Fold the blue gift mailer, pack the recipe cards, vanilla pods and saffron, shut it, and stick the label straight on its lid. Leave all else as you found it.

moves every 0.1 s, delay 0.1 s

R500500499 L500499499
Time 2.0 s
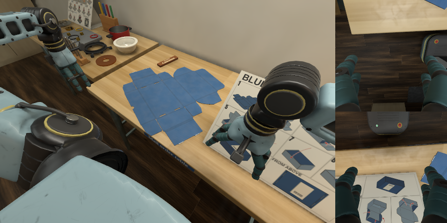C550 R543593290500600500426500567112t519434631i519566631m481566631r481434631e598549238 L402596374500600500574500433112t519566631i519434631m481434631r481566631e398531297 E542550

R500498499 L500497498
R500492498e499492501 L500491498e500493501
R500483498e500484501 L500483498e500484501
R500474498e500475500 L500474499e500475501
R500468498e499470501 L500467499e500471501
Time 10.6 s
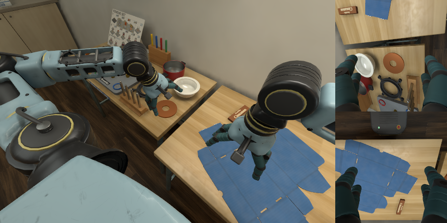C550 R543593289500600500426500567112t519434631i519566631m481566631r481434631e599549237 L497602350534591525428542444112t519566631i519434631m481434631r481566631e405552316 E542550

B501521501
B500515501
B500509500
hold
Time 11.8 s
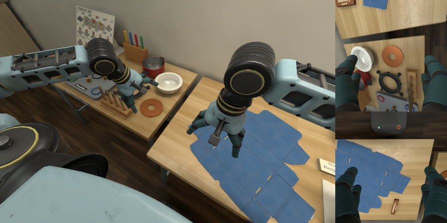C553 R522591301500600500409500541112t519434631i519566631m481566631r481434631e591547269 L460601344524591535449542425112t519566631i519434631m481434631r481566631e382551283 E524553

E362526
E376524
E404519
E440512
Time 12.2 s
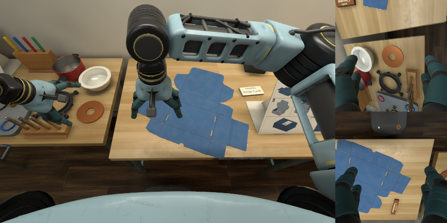C559 R487590306500600500400500493112t519434631i519566631m481566631r481434631e562546309 L411599314505591542490542410112t519566631i519434631m481434631r481566631e372549224 E496559

hold
hold
hold
hold
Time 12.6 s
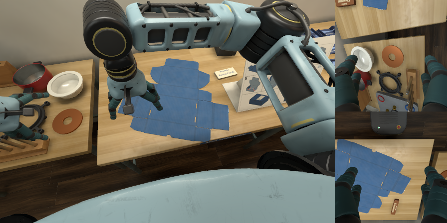C561 R476589303500600500402500478112t519434631i519566631m481566631r481434631e550545319 L400598300498591542504542409112t519566631i519434631m481434631r481566631e375549205 E487560

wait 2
R519509511502511502500t500506500i500494500m500494500r500506500 L513507515501501500500t500494500i500506500m500506500r500494500
R537519522504521504500t500512500i500488500m500488500r500512500 L524515530502502500500t500488500i500512500m500512500r500488500
R553527532506530506500t500512500 L534521544502504500500t500488500i500512500m500512500r500488500
R559530536506533507500t500511500i500489500m500489500r500511500 L539523550503504500500t500489500i500511500m500511500r500489500
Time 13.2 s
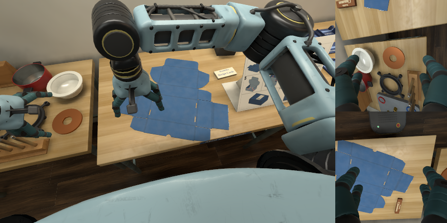C560 R480592306499600502401499487105t519440632i519561632m481561632r481439632e556547320 L402600304499590543504543410105t519560631i519439631m481439631r481561631e374550211 E487560

R560531536507535507500t500511500i500489500m500489500r500511500 L539524550503504500500t500489500i500511500m500511500r500489500
R559531535507535507500t500511500i500489500m500489500r500511500 L539525549504504500500t500489500i500511500m500511500r500489500
R558530535507535506500t500511500i500489500m500489500r500511500 L538525548504504500500t500489500i500511500m500511500r500489500
R558531535507535506500t500511500i500489500m500489500r500510500e560512471 L538524549504504500500t500489500i500511500m500511500r500489500
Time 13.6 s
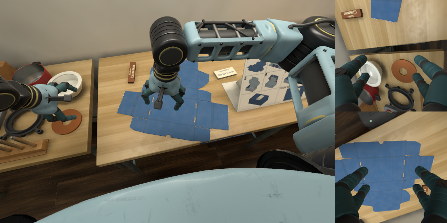C561 R497601318492599510403490523077t519454631i519547632m481547632r481453632e578552315 L413608319501589545500545411077t519546631i519452631m481452631r481548631e372555230 E487560

R559531535507535506500t500510500i500489500m500489500r500511500e555509468 L538525550504504500500t500490500i500511500m500511500r500489500
R559531536507534507500t500505500i500496500m500496500r500509500e549507466 L539524550504504500500t500495500i500504500m500504500r500496500e523516558
R559531535507534507500t500503500i500496500m500496500r500504500 L539525550504504500500t500497500i500505500m500505500r500495500
R558531535507534507500t500503499i500496499m500496499r500503499 L538524549504504500500t500497499i500504499m500504499r500496499
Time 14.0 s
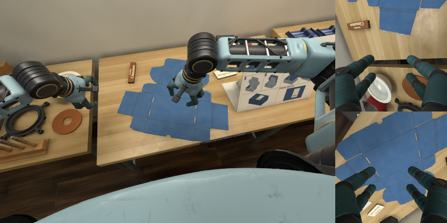C561 R516612330491597521420481557054t519466631i519536632m481536632r481464632e596556305 L425616336503588547496548412054t519534631i519464631m481464631r481536632e377561249 E487560

R558531535507535506500t500508498i500488498m500488498r500510498 L537524549504504500500t500491498i500514498m500514498r500486498
R558531536507535506500t500503499i500496499m500496499r500505499 L537525549504504500500t500496499i500505499m500505499r500495499
R558531536507535506500t500498500i500501500m500501500r500499500 L537525550504504500500t500502500i500499500m500499500r500501500
R558531536507535507500i500504501m500504501r500496501 L537524550504504500500t500505501
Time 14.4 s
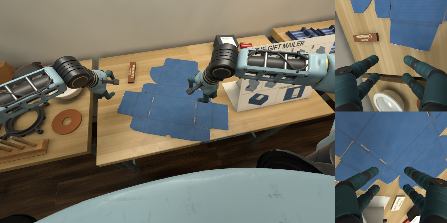C561 R536623343494595531453470583042t519471630i519529630m481529630r481471630e609559293 L438625354505586550492550414040t519528630i519472630m481472630r481528630e390567268 E487560

R557531536507535507500t500497501 L538524550504504500500
R557530536507535507500 L537524549504504500500e552513536
R557530536508535506500 L537524549505504500500e558512534
R554528535507533506500 L535522547505504500500
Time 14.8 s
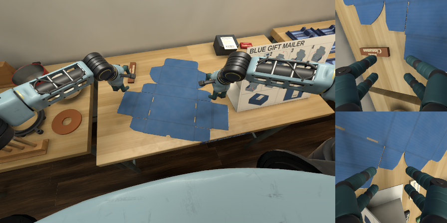C561 R552632353500593538485462591049t519467631i519533631m481533631r481468631e611560288 L449632368507585552489553416049t519533631i519468631m481468631r481532631e401571277 E487560

R539520525506524504500 L525516533
hold
R506503504 L504502505
hold
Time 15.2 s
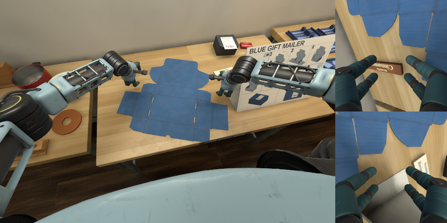C561 R566639362507590542514457589050t519467631i519533631m481533631r481467631e611561286 L457638380509583554486555418049t519533631i519467631m481467631r481533631e416574284 E487560

R498499499 L499499499
hold
hold
hold
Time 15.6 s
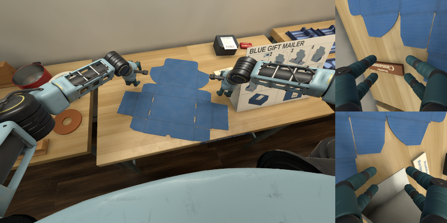C561 R567640363507590543515456589050t519467631i519533631m481533631r481467631e612561287 L458638381509583555486556418049t519533631i519467631m481467631r481533631e417574285 E487560

hold
R498498498 L497499498
R498498498
hold
